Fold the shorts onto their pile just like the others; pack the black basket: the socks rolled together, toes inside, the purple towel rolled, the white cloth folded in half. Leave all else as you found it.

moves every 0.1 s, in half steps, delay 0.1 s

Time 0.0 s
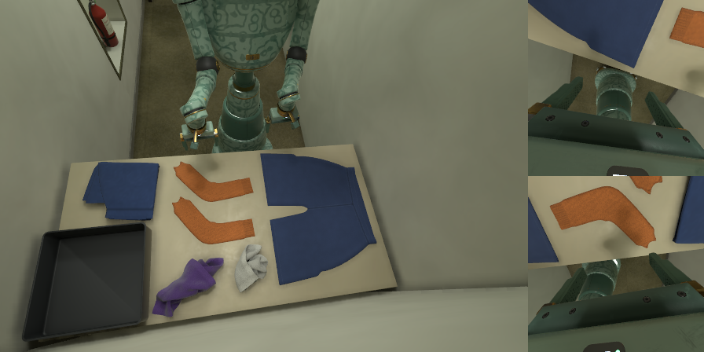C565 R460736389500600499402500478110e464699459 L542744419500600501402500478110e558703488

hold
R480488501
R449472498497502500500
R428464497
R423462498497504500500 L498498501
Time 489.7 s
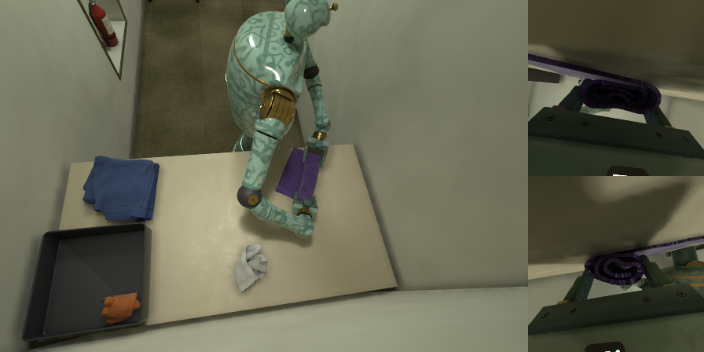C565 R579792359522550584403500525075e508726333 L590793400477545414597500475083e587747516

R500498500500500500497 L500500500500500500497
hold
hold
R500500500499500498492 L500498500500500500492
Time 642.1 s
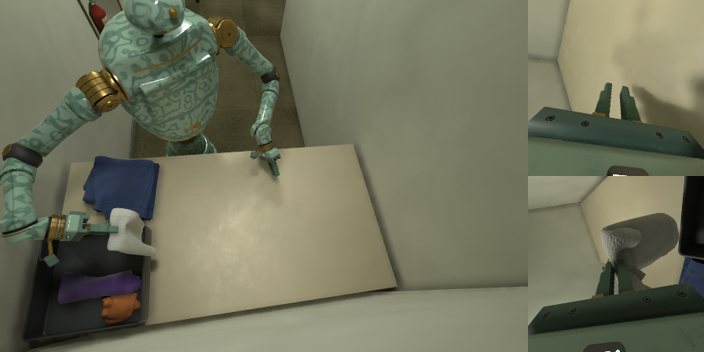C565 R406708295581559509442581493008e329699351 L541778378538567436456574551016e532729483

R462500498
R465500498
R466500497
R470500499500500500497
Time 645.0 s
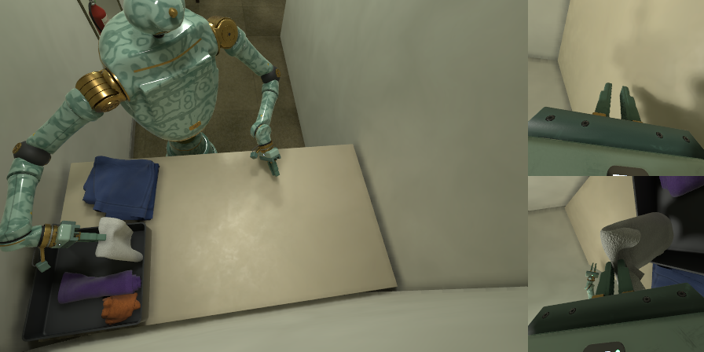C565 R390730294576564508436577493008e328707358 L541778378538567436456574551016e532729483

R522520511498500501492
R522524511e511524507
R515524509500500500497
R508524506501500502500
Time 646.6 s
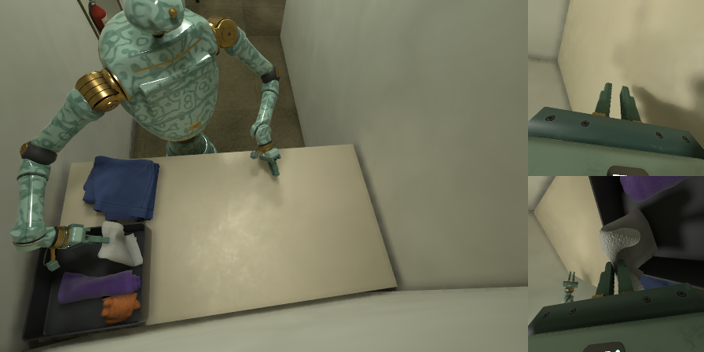C565 R383750295563577507423564491008e329711361 L541778378538567436456574551016e532729483

R477522498499500508500
R476522496498500510500
R477522498498500510500e504508502
R476524499499500508500
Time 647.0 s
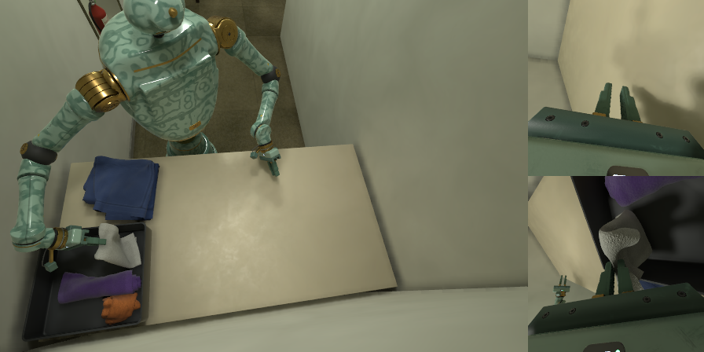C565 R378755295558581506420559491008e329712362 L541778378538567436456574551016e532729483

R476522499500500510500
R476524499499500511500
R477522498498500510500
R477524498499500511500
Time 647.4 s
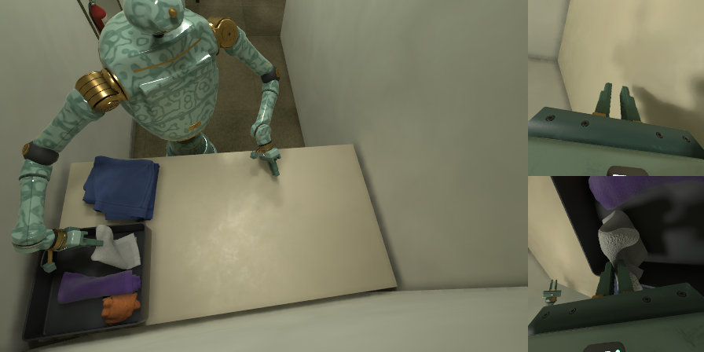C565 R372761294552585506415553490008e330713362 L541778378538567436456574551016e532729483

R477524498499500511500
R477524498497500513500
R476524499497500513500
R476522499499500511500
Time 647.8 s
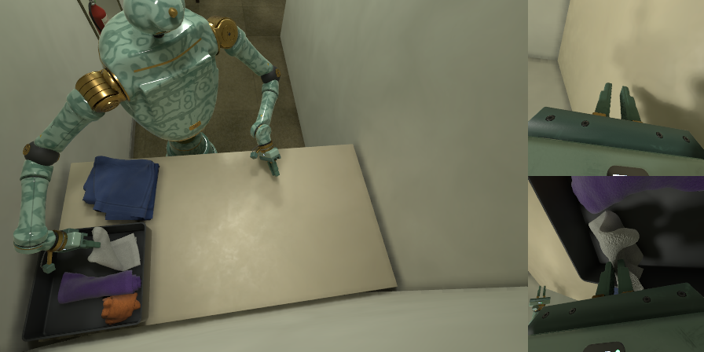C565 R368766294546589505412546490008e330713362 L541778378538567436456574551016e532729483

R477522498499500511500
R476522496499500511500
R476524496497500513500
R477524498497500513500
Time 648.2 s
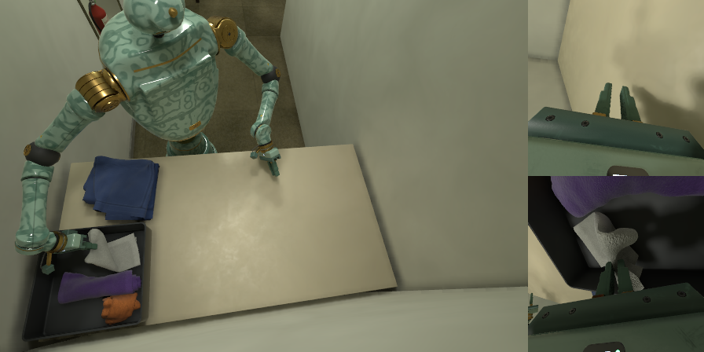C565 R363771293539592504408539490008e330714362 L541778378538567436456574551016e532729483

R479524499500500513500
R476524499500500513500
R475524498497500513500
R477522498497500513500e507512502
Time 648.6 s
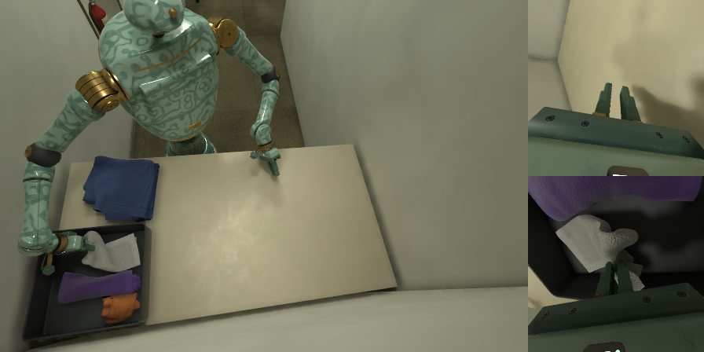C565 R358777292530595504405530489008e331714362 L541778378538567436456574551016e532729483

R477522498499500514500
R477524498499500514500
R475524498497500515500
R475524498497500515500
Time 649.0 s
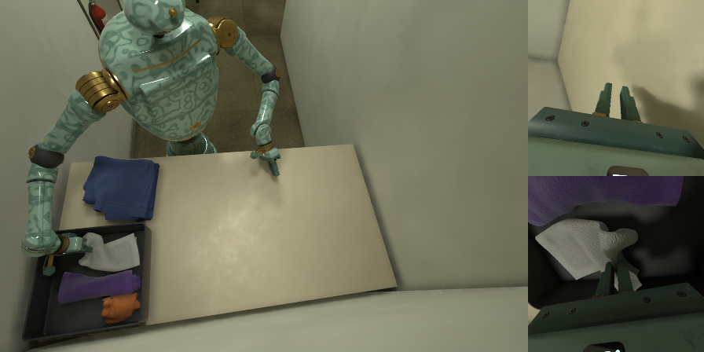C565 R353782292521598503403521489008e332716361 L541778378538567436456574551016e532729483

R477522498499500514497
R487512500499500508500
hold
hold
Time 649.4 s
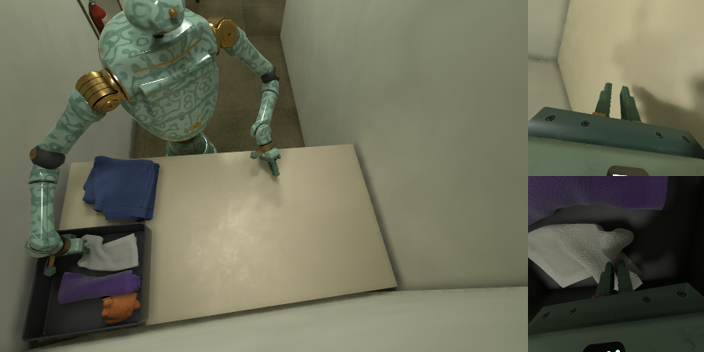C565 R349786291513599502402513489008e333717361 L541778378538567436456574551016e532729483

R500500500
hold
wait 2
R498490501
R496482501500500497500
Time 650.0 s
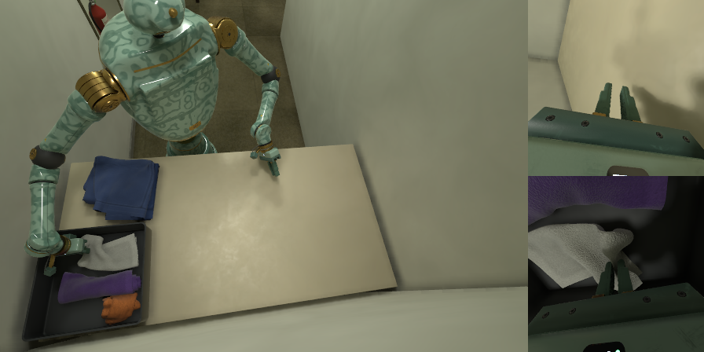C565 R349786291513599502402513489008e333717361 L541778378538567436456574551016e532729483

R494480499
R493482501500500497500
R493486501
R490488500500500497500
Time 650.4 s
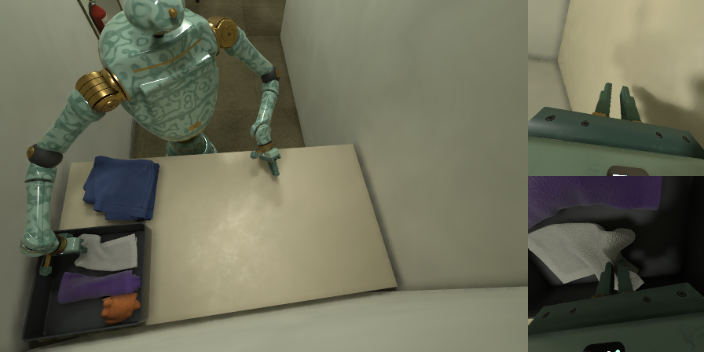C565 R348782292516599502402516489008e331715362 L541778378538567436456574551016e532729483

R490492500
R490496500
R488498502
R487500503500500503500
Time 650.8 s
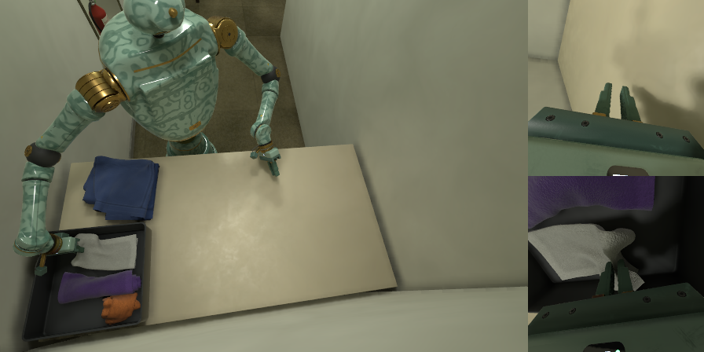C565 R346780291517599502402517489008e331714362 L541778378538567436456574551016e532729483

R486502501
R484504500500500503500
R483506498500500503500
R484508500500500503500
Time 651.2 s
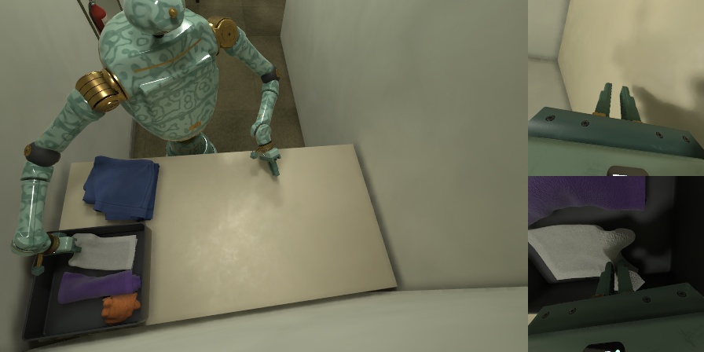C565 R343781292515599502402516489008e330714362 L541778378538567436456574551016e532729483

R490506500500500503500
hold
hold
hold
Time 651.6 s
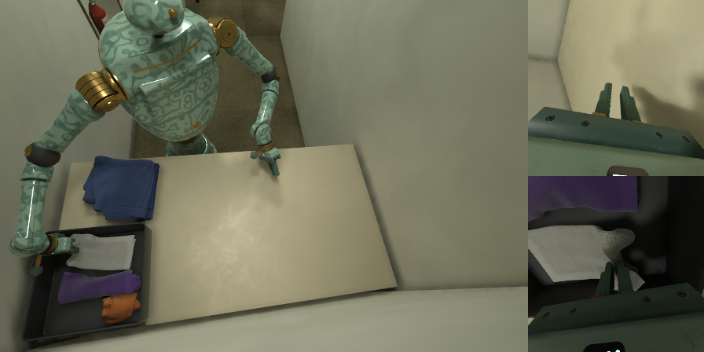C565 R341782292514599502402514489008e331714362 L541778378538567436456574551016e532729483

hold
R497504500498500504500
R494510499499500506500
R494512499499500506500
R494512499498500507500
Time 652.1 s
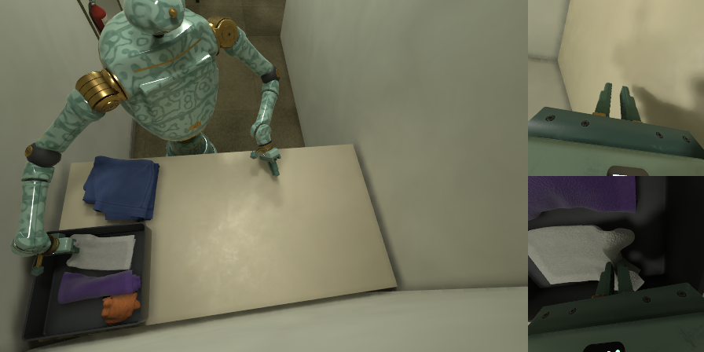C565 R340784291512599501401512489008e331714362 L541778378538567436456574551016e532729483

R494514499498500507500
R494512499498500507500
R494512499501500507500
R494512499501500507500
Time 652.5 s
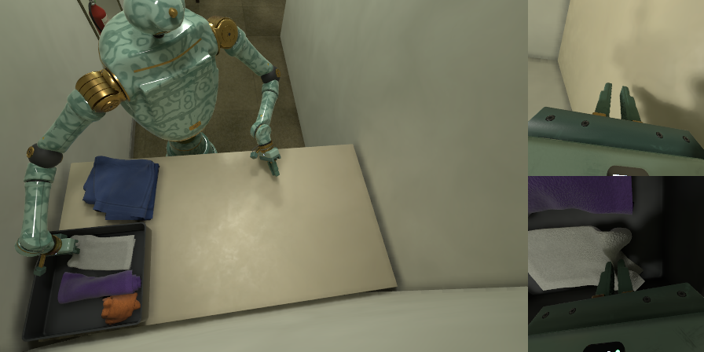C565 R339787291506600501401506489008e332716361 L541778378538567436456574551016e532729483

R496512498498500507500
R494512499498500507500
R494512499498500507500
R496512498499500506500
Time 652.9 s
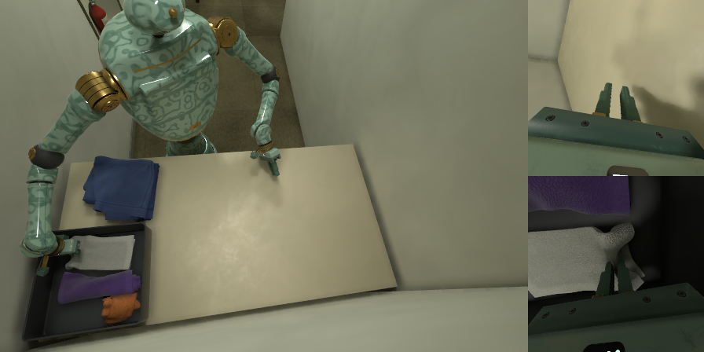C565 R338790291502600500401502489008e333716361 L541778378538567436456574551016e532729483

R497508500
R497502500500500503500
hold
hold
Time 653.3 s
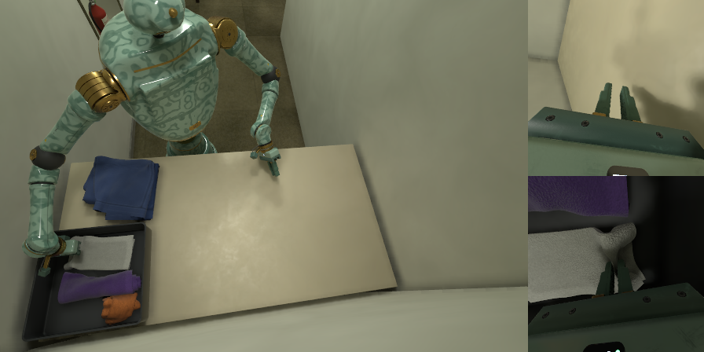C565 R338791291500600500401500489008e333717361 L541778378538567436456574551016e532729483

hold
R500502500
hold
R501504502
R500504500
R498504501
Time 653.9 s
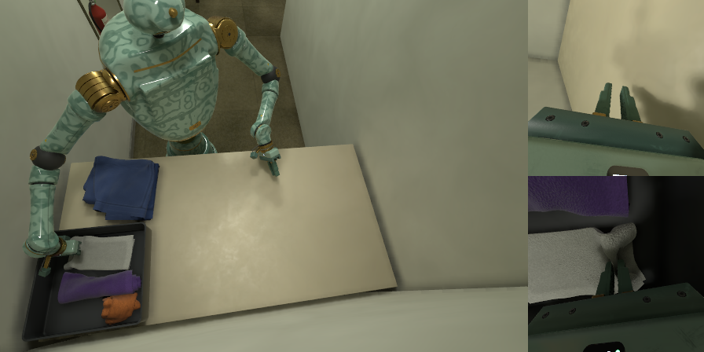C565 R338792291500600500401500489008e334717361 L541778378538567436456574551016e532729483

R500504500
R500500500
hold
hold
hold
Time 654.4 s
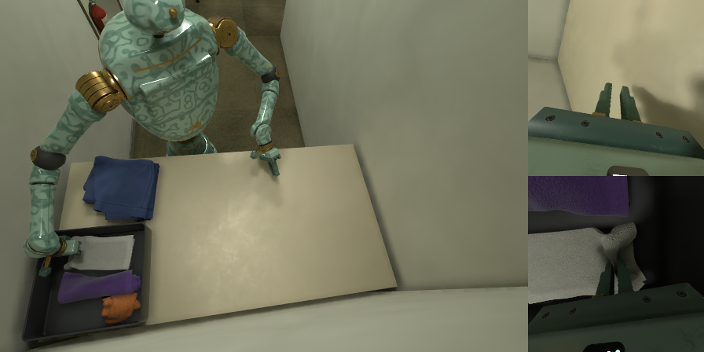C565 R338792291500600500401500489008e334717361 L541778378538567436456574551016e532729483

hold
hold
R500500500500500500506
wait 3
R500500500500500500506
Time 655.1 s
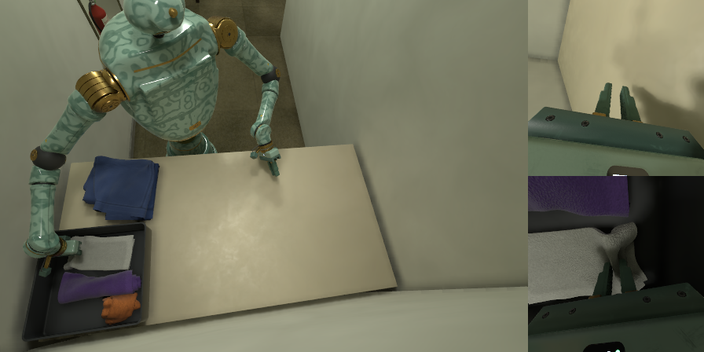C565 R338792291500600500401500489014e334717360 L541778378538567436456574551016e532729483

hold
R500498500500500500506
hold
R498500501500500500506
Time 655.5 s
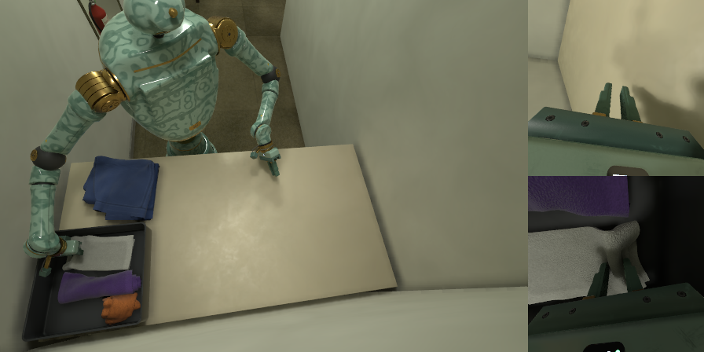C565 R338792291500600500401500489026e334717360 L541778378538567436456574551016e532729483

hold
R500500500500500500506
hold
R500500500500500500506
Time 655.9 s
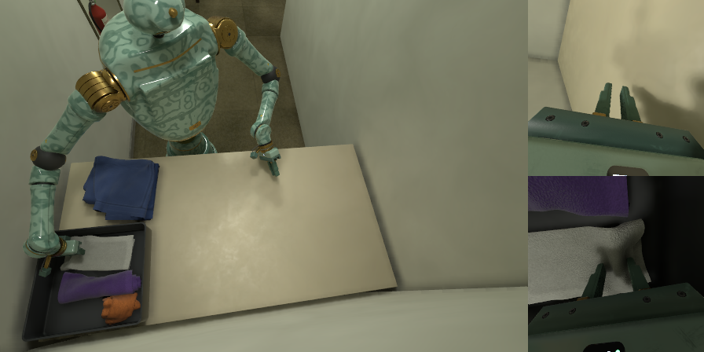C565 R338792291500600500401500489038e334717360 L541778378538567436456574551016e532729483

hold
R501500502500500500504
hold
hold
